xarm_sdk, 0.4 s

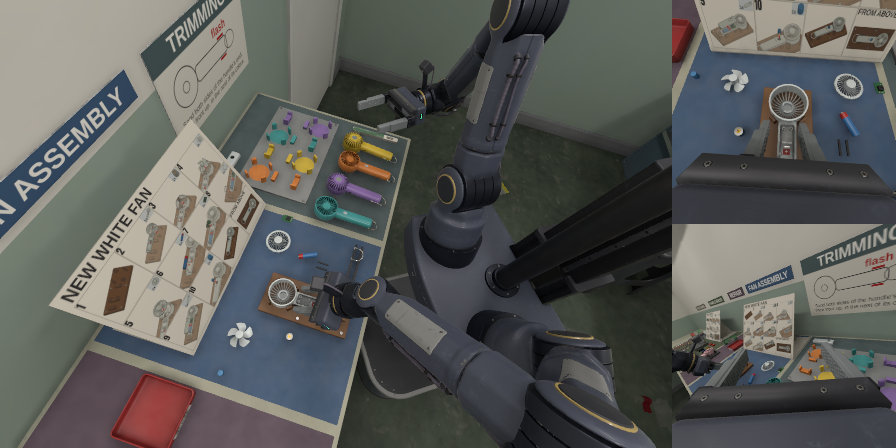R 224 -437 243, 99 11 -11, 9 -97 -22, 105. L 476 -74 66, 53 -35 -77, -55 -83 0, 40. Base. Camera 537 106 773, -23 -44 -87, -96 27 12
right.set_servo_cartesian([223.6, -437.3, 242.6, -116.0, -76.1, -58.3])
right.set_gripper_position(809)
left.set_servo_cartesian([475.7, -73.7, 65.8, 179.9, -39.3, -33.6])
left.set_gripper_position(310)
base.move(0.0, 0.0, 0.0)

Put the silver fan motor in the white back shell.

right.set_servo_cartesian([244.2, -404.5, 231.2, -126.9, -73.6, -36.1])
right.set_gripper_position(277)
left.set_servo_cartesian([497.5, -40.1, 80.8, 180.1, -30.2, -40.2])
base.move(0.0, -0.1, 0.0)
